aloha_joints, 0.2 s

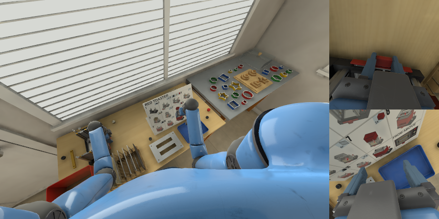R joints 9 0 117 0 -100 -1, 479 -276 162, 29 -4 -96, -13 -99 1, 94. L joints 13 12 80 0 -92 -89, 499 315 28, 0 0 -100, -97 -26 0, 39. Torso joints 760. Base. Camera 99 -19 874, 54 -15 -83, -27 -96 0
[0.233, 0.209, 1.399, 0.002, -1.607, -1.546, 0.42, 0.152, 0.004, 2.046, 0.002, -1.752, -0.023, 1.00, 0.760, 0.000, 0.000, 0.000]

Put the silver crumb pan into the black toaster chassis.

[0.248, 0.208, 1.399, -0.002, -1.606, -1.560, 0.00, 0.151, 0.004, 2.047, 0.001, -1.752, -0.023, 1.00, 0.760, 0.000, 0.000, 0.000]
